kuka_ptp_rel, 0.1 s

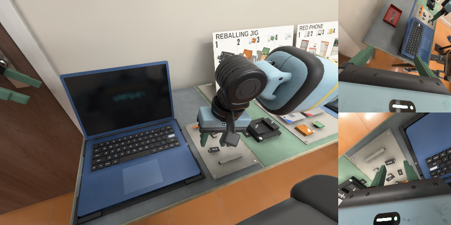R joints 125 56 -83 131 96 -96 -87, 400 -223 56, 0 0 -100, 30 95 0, 48. L joints 134 43 -86 63 -47 85 -52, 634 230 188, -1 -71 -70, -97 -17 18, 110. Torso joints 291. Base. Head -19 44. Camera 227 -27 392, 69 -23 -69, -32 -95 0

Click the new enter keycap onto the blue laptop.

R: PTP_REL {A1 -0.13, A2 0.81, A3 0.08, A4 0.25, A5 -0.09, A6 -0.11, A7 -1.89}
L: PTP_REL {A1 0.03, A2 0.03, A3 0.00, A4 0.10, A5 -0.01, A6 -0.04, A7 0.06}
